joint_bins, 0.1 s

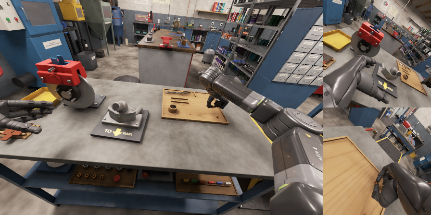R joints 96 65 -76 81 51 -113 108, 515 -558 42, 0 0 -100, -21 -98 0, 2, tips 18 34 106, 19 58 108, 6 45 64, -10 42 58, -21 41 53. L joints 52 33 -5 114 76 -78 67, 532 134 184, -4 -93 -37, -100 1 9, 96, tips 15 12 123, 21 -106 124, 4 -106 125, -13 -107 122, -28 -104 102. Torso joints 149. Base. Head -26 28. Camera 187 -42 436, 68 -38 -63, -42 -90 9

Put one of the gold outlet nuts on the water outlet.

130 125 130 138 129 124 124 2 128 128 128 128 128 128 128 128 128 128 128 128 128 128 128 128 128 128 128 128 128 128 255 128 128 128 128 128 128 128 128 128 128 128 128 128 128 128 128 128 128 128 128 128
